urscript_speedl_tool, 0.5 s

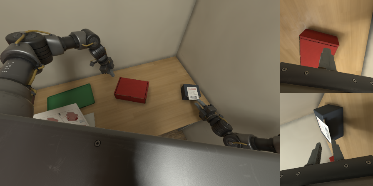R 411 682 311, -24 33 91, -3 94 -34, 28. L -201 610 502, 20 98 -3, 16 0 99, 0. Base. Head 8 60. Camera 1565, 0 87 49, 100 0 0

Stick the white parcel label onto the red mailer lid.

speedl(in_tool([0.004, 0.015, 0.031, 0.00, 0.00, 0.00]), a=5) # right
rq_move(190) # right
speedl(in_tool([0.003, 0.000, 0.001, 0.00, 0.00, 0.00]), a=5) # left
rq_move(255) # left
set_base([0.000, 0.000, 0.000])
set_head([0.00, 0.00])
